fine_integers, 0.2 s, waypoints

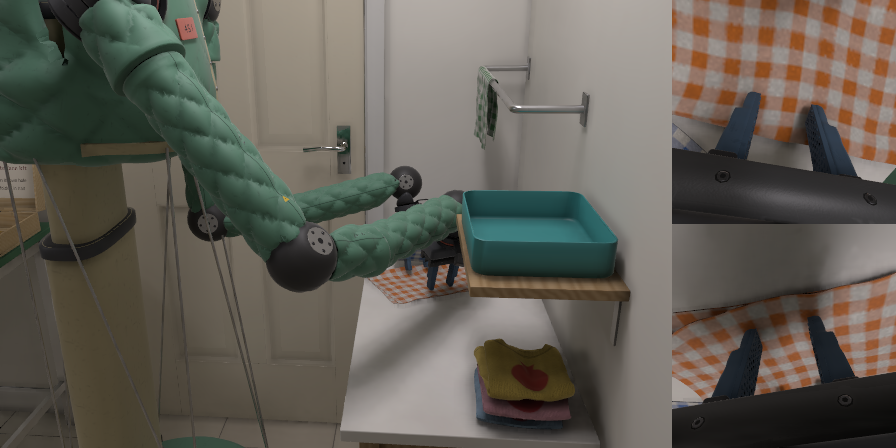R 677 92 804, -13 24 -96, -89 -46 0, 41. L 624 194 806, 17 -33 -93, -89 -46 0, 41. Base. Camera 585 -1347 1477, -10 93 -34, 99 10 -2
67688,9236,80431,-25434,15531,3526,4130,62363,19426,80613,24782,-15088,4778,4088,0,0,0

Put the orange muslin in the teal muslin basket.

67688,9236,79831,-25386,15581,3601,4130,62363,19426,80013,24782,-15197,4826,4088,0,-6,0
